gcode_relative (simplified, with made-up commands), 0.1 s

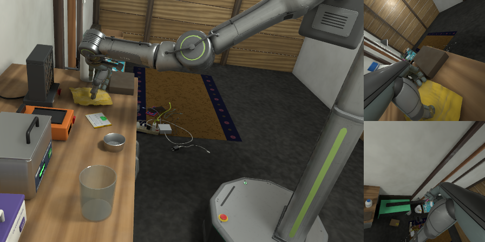R 673 -23 1725, 0 0 -100, 100 0 0, 114, tips 18 -13 147, 25 124 148, 5 125 149, -15 125 145, -33 123 122. L 729 444 818, 17 5 -98, -37 93 -2, 66, tips 17 -13 148, 26 -99 149, 5 -95 149, -15 -96 144, -32 -98 130. Camera -11 1275 1365, 36 -79 -50, -85 -49 17

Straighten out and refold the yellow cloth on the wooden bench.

T1 G91 G1 X0.4 Y0.7 Z0.0
T2 G91 G1 X0.2 Y0.9 Z8.8 A0.0 B0.0 C0.0 S66.9
T2 M100 (thumb) 0.6 -1.4 0.8
